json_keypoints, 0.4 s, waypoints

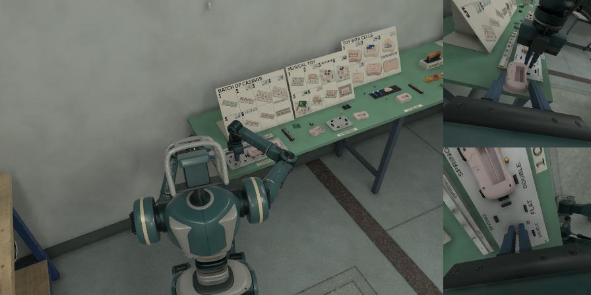R 513 -239 842, 0 -2 -100, -100 -9 0, 9. L 521 -105 897, 22 -86 -47, -97 -25 0, 49. Base. Camera -866 30 2242, 72 -10 -68, -19 -98 -6
{"right": {"points": [513.1, -236.7, 962.1, 527.5, -237.2, 842.1, 498.9, -239.9, 842.2]}, "left": {"points": [494.5, -1.8, 953.2, 487.4, -113.3, 897.3, 554.7, -96.1, 897.6]}, "base": [0.0, 0.0, 0.000]}

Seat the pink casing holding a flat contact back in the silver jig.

{"right": {"points": [512.5, -237.3, 961.1, 524.8, -238.0, 841.1, 500.2, -240.3, 841.2]}, "left": {"points": [494.7, -1.8, 953.0, 490.5, -112.5, 897.0, 551.9, -96.8, 897.3]}}
